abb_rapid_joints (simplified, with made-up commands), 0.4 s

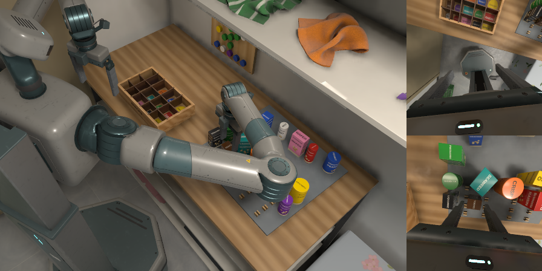R joints 68 79 -74 127 -97 88 75, 430 -429 112, 0 0 -100, -46 -89 0, 61. L joints 110 11 -71 136 -60 90 -52, 284 10 339, 0 0 -100, 0 -100 0, 128. Torso joints 689. Base. Camera -333 -711 1177, 55 28 -79, 46 -89 0
T_ROB_R: MoveAbsJ [67.6,79.2,-74.0,127.4,-97.2,87.7,75.5], v10, fine, tool0;
T_ROB_R: g_MoveTo 60.8;
T_ROB_L: MoveAbsJ [110.0,11.5,-71.5,136.4,-60.4,90.4,-51.7], v10, fine, tool0;
T_ROB_L: g_MoveTo 128.0;
Set_torso [689.0];
Set_base [0.0,0.0,0.0];

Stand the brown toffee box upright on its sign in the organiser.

T_ROB_R: MoveAbsJ [65.5,78.9,-75.1,127.0,-99.4,85.4,76.1], v30, fine, tool0;
Set_base [0.1,0.0,0.0];
